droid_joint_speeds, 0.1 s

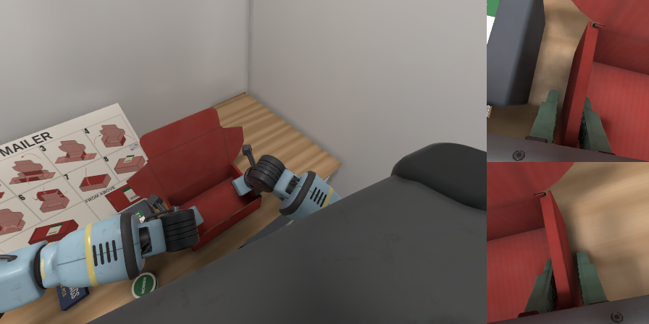R joints 30 23 -29 111 14 -80 25, 482 -184 25, 49 9 -86, 17 -99 -1, 22. L joints 81 17 -102 104 29 -87 108, 436 41 25, 49 10 -87, 19 -98 0, 22. Torso joints 464. Base. Head -25 52. Camera 145 -32 614, 56 -26 -79, -42 -91 0

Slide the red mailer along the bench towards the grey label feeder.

[0.00, 0.00, 0.00, 0.00, 0.00, 0.00, 0.00, 0.80, -0.02, 0.00, -0.01, -0.02, -0.02, 0.01, 0.00, 0.80, 0.000, 0.000, 0.000, 0.00, 0.00, 0.00]
